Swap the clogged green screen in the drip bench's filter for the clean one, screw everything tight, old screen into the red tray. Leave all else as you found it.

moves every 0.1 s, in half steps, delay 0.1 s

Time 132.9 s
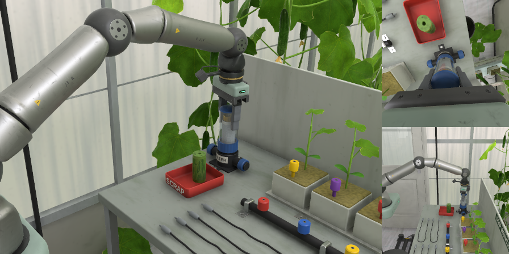C524 R526627544499600500461500592052e456549489

R499500499500606500500
R499500499500606500500
R499500499500606500500
R499500499500604500500e483510517
R499500499500606500500
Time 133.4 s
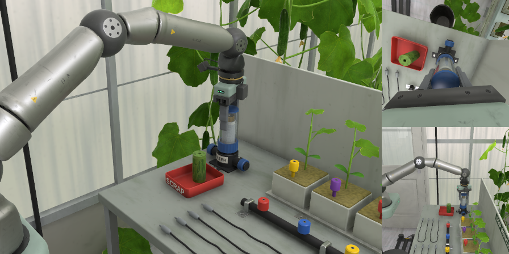C524 R526627544500600501557500582052e453551492

R499500499500606500500
R499500499500606500500
R499500499500606500500
R500500500500602500500
R500500500500588500500
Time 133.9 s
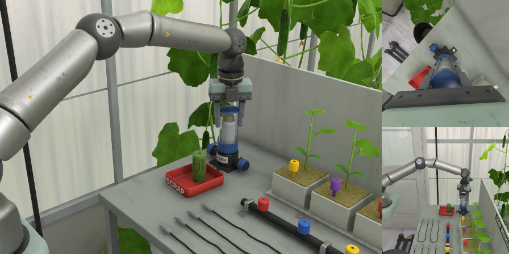C524 R526627544500600501600500496052e450554496

R500500500500568500510
R500500500500538500500
hold
hold
hold
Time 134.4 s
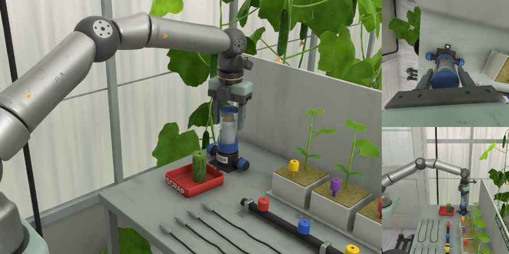C524 R526627544501600500585500448062e448555498

hold
R500500500500474500500
R500500500500444500500
R500500500500420500500
R500500500500404500500e507494493
R501500499500398500500
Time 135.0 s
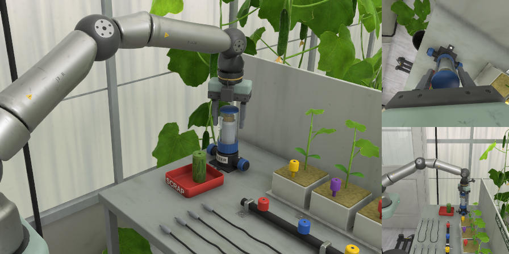C524 R526627544500600500599500483062e449554496

R500500500500396500500
R499500499500396500500
R500498500500396500500
R500500500500396500500
R500500500500396500500
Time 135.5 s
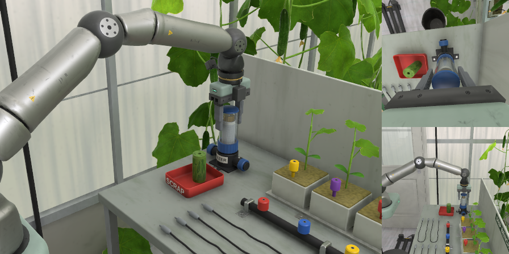C524 R526627544500600501569500573062e452551493

R500500500500396500500
R501498499500396500500
R500500500500396500500e508496491
R500500500500396500500
R500502500499396499500
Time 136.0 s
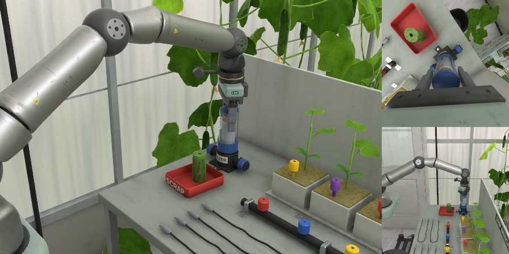C524 R526627543500600500477499597062e455549489

R501500499500396500500
R500500500500396500500
R500500500500396500500
R500500500500396500500
R500498500500396500500
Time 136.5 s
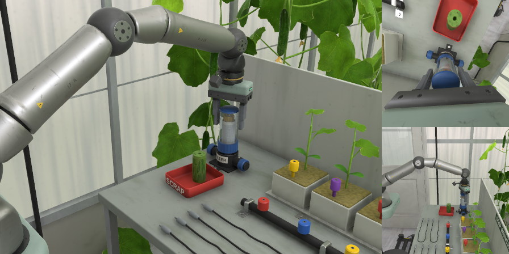C524 R526627544500600500406500534062e459548486

R500498500500396500500
R500500500500396500500
R500502500500396500500
R500500500500396500500
R500500500500396500500e507498490
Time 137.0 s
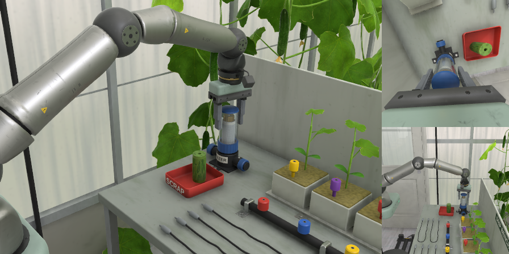C524 R526627543500600500420500440062e463548482

R501500499500398500500
R500500500500414500500
R500500500500434500500
R500500500500462500500
hold
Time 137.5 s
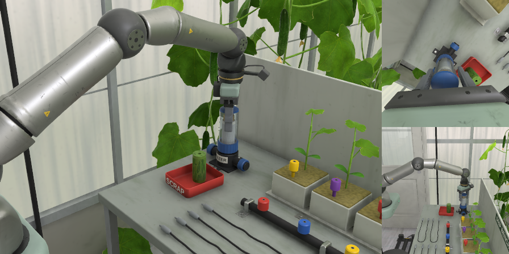C524 R526627543500600500496500400062e466548479

hold
R500500500500502500478
hold
R499500499500500500500
hold
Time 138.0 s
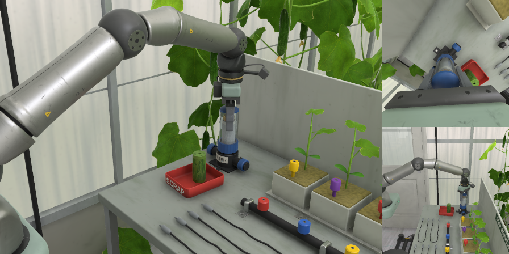C524 R526627544500600500498500400052e466548479

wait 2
R499500499500526500500
R499500499500556500500
R499500499500580500500
R499502499500598500500
R499502499500606500500
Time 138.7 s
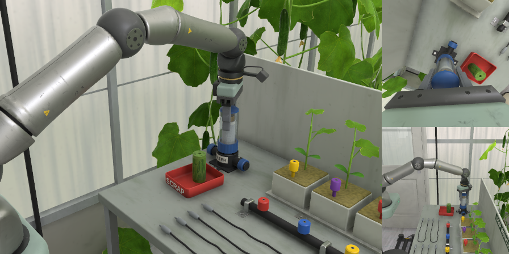C524 R526627544500600500462500407052e464548480

R500502500500606500500
R500502500500606500500
R500502500500606500500
R500502500500606500500
R500502500500606500500
